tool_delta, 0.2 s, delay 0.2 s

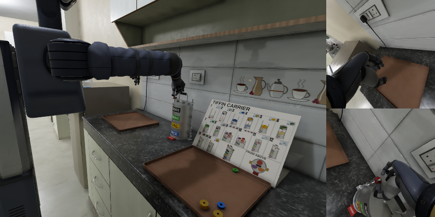R 88 172 1072, 0 100 0, 38 0 92, 18, tips 18 23 108, 18 69 108, 6 44 66, -10 42 58, -22 41 53. L -196 109 1244, 0 100 0, -4 0 -100, 31, tips 14 -23 124, 24 -70 125, 6 -70 125, -10 -40 66, -22 -39 60. Base. Camera 426, 1 23 97, 100 -4 0

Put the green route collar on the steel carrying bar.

R477481444498501523503t499498499i499503500m500500508r500499507l501499505 L500500500500500500499t500500500i500500500m500500500r500500500l500500500 B500500500
